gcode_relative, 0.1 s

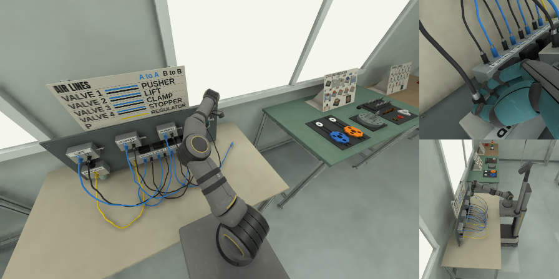R 597 -101 222, 36 -43 -83, -3 88 -47, 8, tips 16 31 104, 22 52 106, 5 51 104. Base. Camera 10 128 758, 64 -28 -72, -40 -92 0

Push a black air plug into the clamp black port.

G91 G1 X-3.3 Y0.6 Z-0.4 A-0.1 B0.1 C-0.8 S0.0
M100 (thumb) 1.4 0.4 -1.1
